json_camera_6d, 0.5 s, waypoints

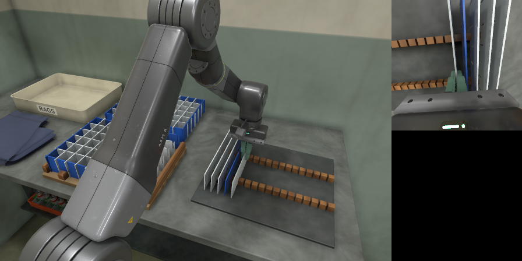R 167 84 888, 0 83 56, -92 -22 33, 2. Base. Camera 630, 0 -83 -56
{"arm": {"position": [0.167, 0.084, 0.888], "rotation": [-0.393, 0.515, -0.761, -0.919, -0.221, 0.326], "gripper": 0.002}, "base": [0.000, 0.000, 0.000]}

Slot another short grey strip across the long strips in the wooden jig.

{"arm": {"position": [0.159, 0.020, 0.846], "rotation": [-0.393, 0.517, -0.760, -0.919, -0.220, 0.326], "gripper": 0.000}, "base": [0.000, 0.000, 0.000]}
